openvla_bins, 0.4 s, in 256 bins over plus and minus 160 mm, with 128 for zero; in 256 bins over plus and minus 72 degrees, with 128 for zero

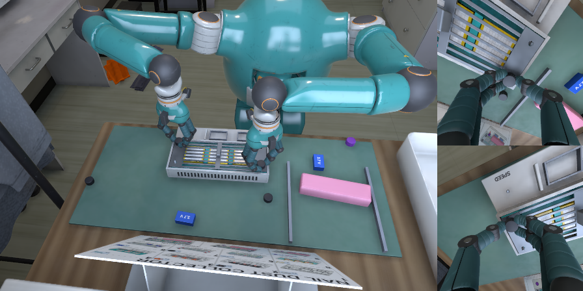R -115 -18 875, 3 65 76, 91 31 -29, 12, tips 0 -15 145, 12 14 145, -12 14 145. L 113 45 813, 4 65 76, 93 -30 20, 11, tips 0 16 145, 12 -13 146, -12 -13 146. Base. Camera 1519, -3 -65 -76

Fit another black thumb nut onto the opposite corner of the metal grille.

128 128 128 128 128 128 29 128 113 134 128 137 131 128 138 131 128 128 128 128 128 128 26 128 143 134 128 117 133 128 118 131 128 128 128
